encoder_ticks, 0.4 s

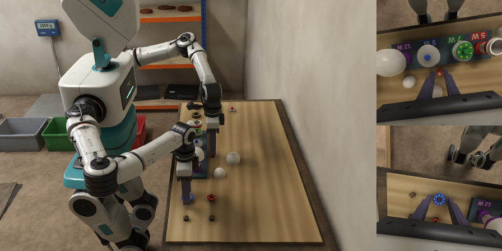R joints 91 64 -95 121 -92 86 -127, 385 -274 37, 0 0 -100, -6 100 0, 53. L joints 106 5 -112 82 -70 73 -105, 463 -18 52, 0 0 -100, -7 100 0, 30. Torso joints 350. Base. Camera 518 -1183 900, -11 84 -53, 99 10 -4
3081,2780,970,3422,1004,3031,601,53,3255,2101,773,2977,1248,2877,850,30,350,0,0,2048

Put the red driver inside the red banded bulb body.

3079,2781,969,3422,1001,3028,601,53,3253,2101,772,2977,1246,2875,851,30,350,0,0,2048
